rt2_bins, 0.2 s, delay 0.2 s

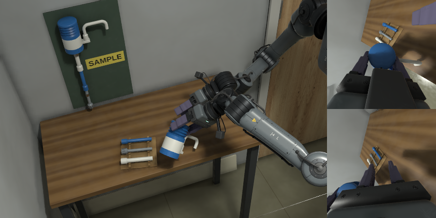R 585 -232 895, 84 -13 -52, -51 -52 -69, 40. L 628 -98 944, 76 -26 -60, -65 -15 -75, 68. Base. Camera 902 807 1947, -17 -70 -69, -95 30 -7

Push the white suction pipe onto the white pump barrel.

0 150 135 128 110 146 141 148 120 133 122 160 120 85 97 128 128 128
